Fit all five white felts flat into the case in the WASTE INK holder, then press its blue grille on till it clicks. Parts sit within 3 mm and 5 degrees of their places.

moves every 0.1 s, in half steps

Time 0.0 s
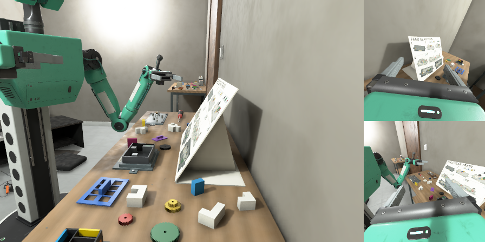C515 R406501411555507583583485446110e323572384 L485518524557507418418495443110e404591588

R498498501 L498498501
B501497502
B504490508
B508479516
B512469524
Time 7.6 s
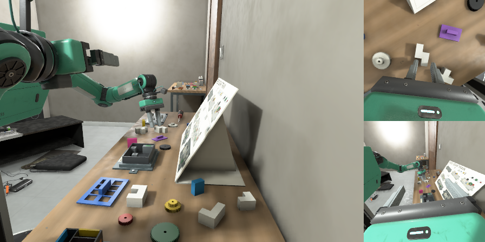C515 R449501371516507599598486485110e384572312 L468575509522595478430500429034e385551575

L500514500
L499508498
L497502499
L497500499
hold
L497498499500500500475
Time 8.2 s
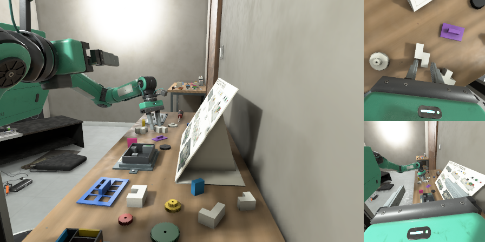C515 R449501371516507599598486486110e384572312 L468577509522595478430500429034e385552575

L498498501
hold
hold
hold
L497498499500500500495
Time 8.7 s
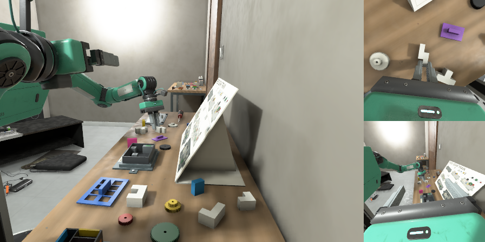C515 R449501371516507599598486486110e384572312 L468577509522595478430500429012e385552575

hold
hold
L500486500
L499468498
L499442494504502498500
L499422485512504496500
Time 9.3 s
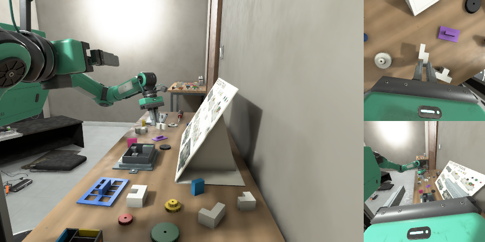C515 R449501371516507599598486485110e384572312 L468570509523595479430501429011e388550575

L499418460523512492500e578476476
L501428434531520490500e601458469
L501448413530526488500e605446464
L498468399524532489500e598446459
L497484393514534492500e588450453
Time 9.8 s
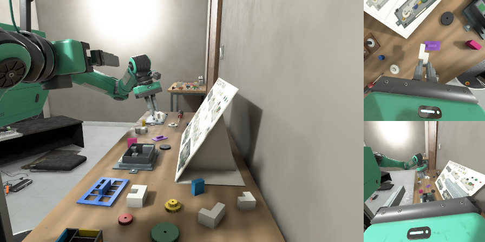C515 R449501371516507599598486485110e384572312 L468555489529596497418523447011e412538567

L498492390505536497500e578462447
L497498388502536499500e572468443
L494500387500536500500e566482433
L493500386496538505500
L492504384490538512500
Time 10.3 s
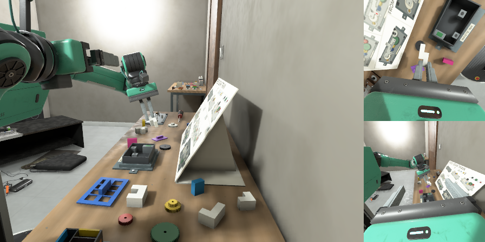C515 R449501371516507599598486485110e384572312 L468554458527596490405525479011e432531549

L489510386483538523500
L486516389477536528500
L487528407478526527500
L490536430484516520500
L495532464492508511500
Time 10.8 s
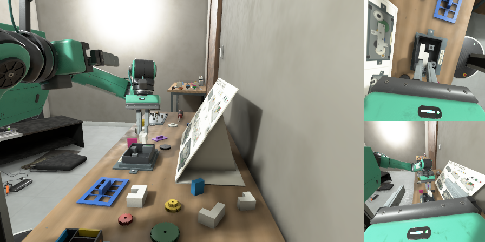C515 R449501371516507599598486485110e384572312 L465561431500595470400501505011e439539531

L497524490
L498512501
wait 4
L499498503
hold
L499498503
hold
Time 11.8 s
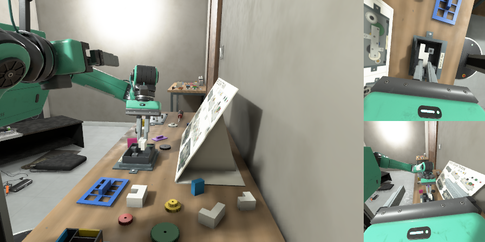C515 R449501371516507599598486485110e384572312 L465564430498595469400500506011e438541530

hold
L500508504497498499500
L502518508
L501522506
L499520503
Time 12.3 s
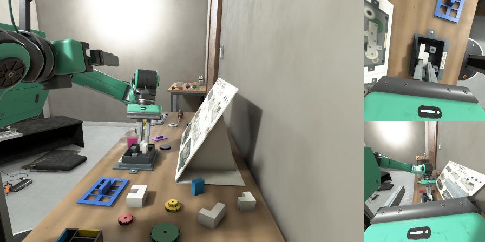C515 R449501371516507599598486485110e384572312 L466568430499595468400500505011e437542532

L498516501
L498516501
L498516501
L498516501
L496516502
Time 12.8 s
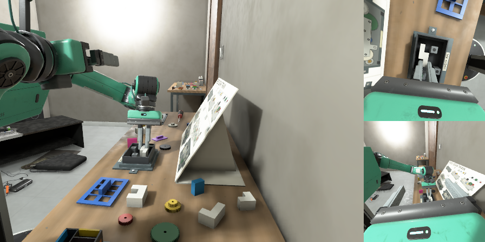C515 R449501371516507599598486485110e384572312 L466573430499595468400500505011e436545532

L496514502
L498508501
hold
L498500501
L498500501500498500513
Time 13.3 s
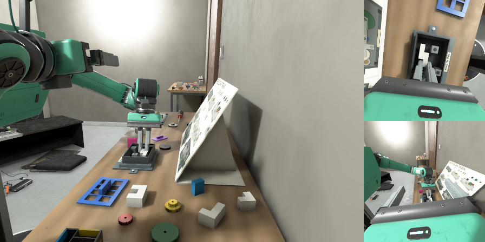C515 R449501371516507599598486485110e384572312 L466575430499595468400500505013e435546532

hold
L498498501500500500500
hold
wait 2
L498486501
L499472503
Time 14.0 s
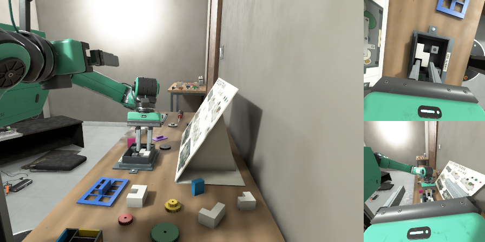C515 R449501371516507599598486485110e384572312 L466573430499595468400500504024e435545532

L498448508503502496500
L497430520508506489500
L495430550516514475500
L492440579524522464500
L488458597528530463500
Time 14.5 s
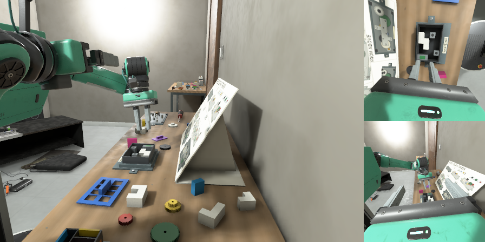C515 R449501371516507599598486486110e384572312 L465557443516597481404520519024e438534538

L486474605528536467529
L485488608524538478500
L482494607522540490500
L478500607520540496500
L477502605520540499500
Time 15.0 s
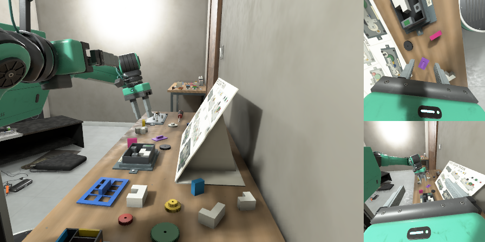C515 R449501371516507599598486485110e384572312 L460555473527596493422526557053e425523562

L475508606518542508500
L474516605516542521500
L473530598513538529500
L475544588510534531500
L481556562506524524500
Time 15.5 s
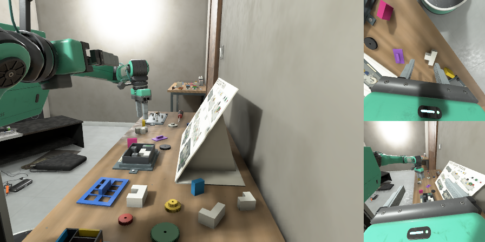C515 R449501371516507599598486485110e384572312 L454563499504600499445503583053e406518579

L487560534503512514500
L493546513
L496524502
L498508501
L500502500500500500500
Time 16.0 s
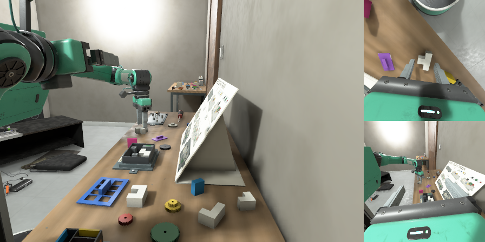C515 R449501371516507599598486486110e384572312 L452572502500600500448500585053e402520580

hold
hold
L497498499
hold
L496498497
hold
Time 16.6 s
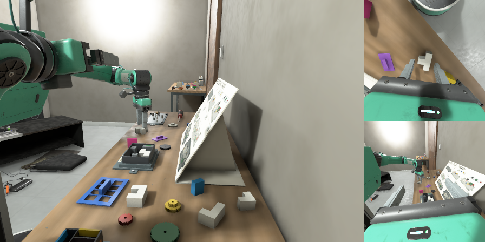C515 R449501371516507599598486486110e384572312 L452572502500600500448500585053e402520580

hold
hold
L502504499
L504510503
L501514502
L498512501
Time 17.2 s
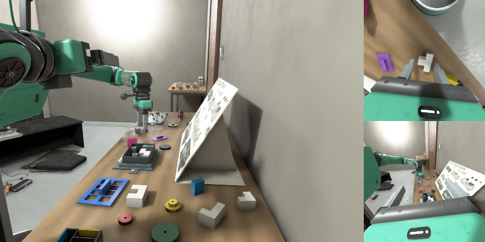C515 R449501371516507599598486485110e384572312 L453575502500600500448500585053e403521580

L497508499502500499500
hold
L500500500
hold
L497498499500500500468
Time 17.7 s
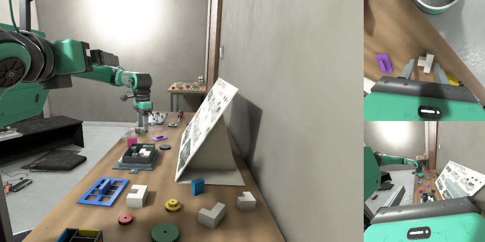C515 R449501371516507599598486485110e384572312 L453576502500600500448500585053e403522580

L497498499
hold
hold
hold
hold
hold
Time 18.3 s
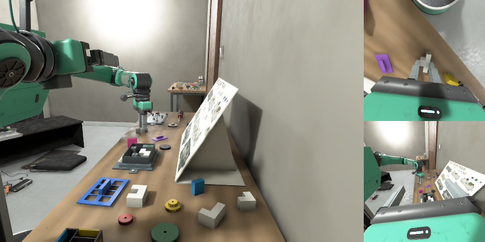C515 R449501371516507599598486486110e384572312 L453576502500600500448500585025e403522580

L497488499500500500494
L499470498500498500500
L500444496500488496500
L501426488500476491500
L499432478498460488500
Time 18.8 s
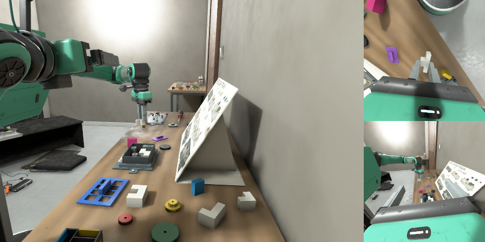C515 R449501371516507599598486486110e384572312 L453563500505600500437503577023e404519580

L499450469496444484500
L501466463492438481500
L502474461491436482500
L500482457487438484500
L499486455485438485500
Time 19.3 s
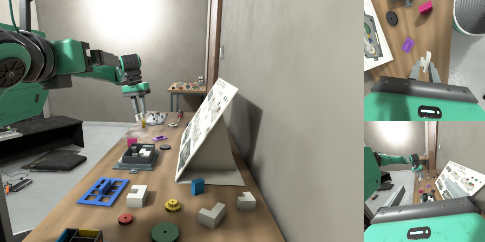C515 R449501371516507599598486486110e384572312 L454555489520598499406520528023e410520576

L499490455482438487500
L498494454481438490500
L496496454478438493500e528520471
L496498454478438498500e530518468
L496498454478438501500
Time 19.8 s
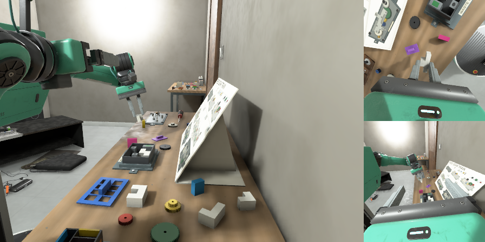C515 R449501371516507599598486485110e384572312 L453554476528596495409525467023e418525568

L497498452479438502500
L498498454478436505500
L501498454478438505500e533500464
L501500454478438505500e531496465
L501498454478438505500e530496463
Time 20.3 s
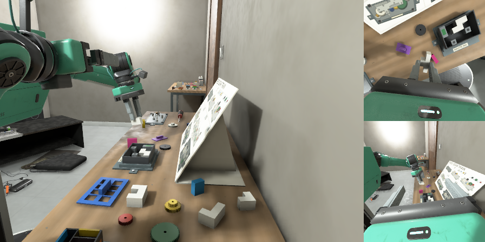C515 R449501371516507599598486485110e384572312 L454554463527596491444508417023e427529557

L502498453478438505500e530494463
L507498449479438507500
L510498434479444507500e538506439
L514498416482454505500e547494427
L520498405491472509500e551494409
